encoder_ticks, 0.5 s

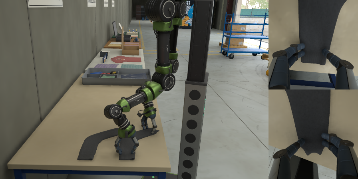R joints -72 -2 81 40 -69 97, 133 156 839, 1 -1 -100, 80 -60 1, 45, tips 0 -32 146, 12 31 147, -12 31 146. L joints 54 -13 91 -23 -110 -37, 182 428 839, 1 1 -100, -95 -32 -1, 46, tips 0 32 146, 12 -31 146, -12 -31 147. Torso joints 803. Base. Camera -188 1463 1556, 29 -90 -32, -95 -31 2
1223,2024,2964,2500,1265,3155,45,0,-32,146,12,31,147,-12,31,146,2661,1903,3081,1786,797,1625,46,0,32,146,12,-31,146,-12,-31,147,803,0,0,2048

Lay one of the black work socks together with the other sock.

1225,2025,2958,2501,1267,3151,33,0,-25,146,12,24,147,-12,24,146,2660,1905,3076,1787,799,1627,34,0,25,146,12,-25,146,-12,-24,147,803,0,0,2048
